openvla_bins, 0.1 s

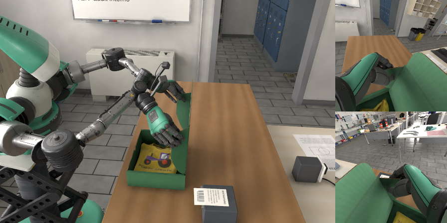R 44 88 954, 71 61 36, 2 48 -87, 9, tips 15 36 125, 21 58 126, 3 62 127, -14 67 124, -28 55 109. L 69 -57 1200, 70 68 23, -19 49 -85, 5, tips 15 -39 124, 21 -58 125, 4 -60 126, -14 -63 123, -28 -54 109. Base. Camera 1597, 1 -87 -49

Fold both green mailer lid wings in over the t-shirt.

127 127 130 128 126 127 53 128 128 128 128 129 128 128 128 128 128 128 128 128 130 128 127 129 126 128 130 129 44 128 128 128 128 127 128 128 128 128 128 128 128 128 127 128 128 128 128
